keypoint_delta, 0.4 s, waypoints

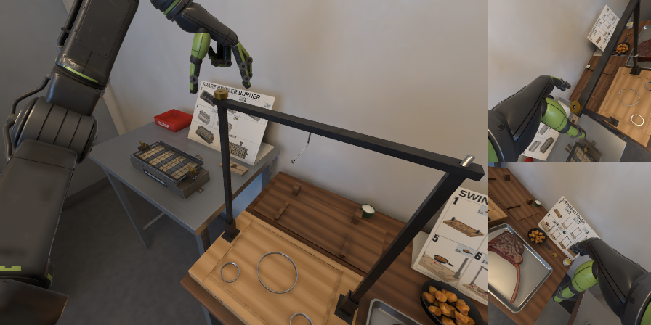R 601 291 -91, 0 100 0, 36 0 93, 96, tips 15 -12 123, 21 106 124, 4 106 125, -13 107 122, -28 104 102. L -48 128 438, 1 100 1, -94 1 -35, 96, tips 15 10 123, 24 -103 125, 6 -104 125, -10 -40 66, -21 -39 59. Base. Head 16 37. Camera 1441, 0 60 80, 100 0 0

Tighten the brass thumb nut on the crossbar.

R500500500t500500500i500500500m500500500r500500500 L501506499548499497449500502t500474501i500523500m500522500r500500499l500500500 E500500
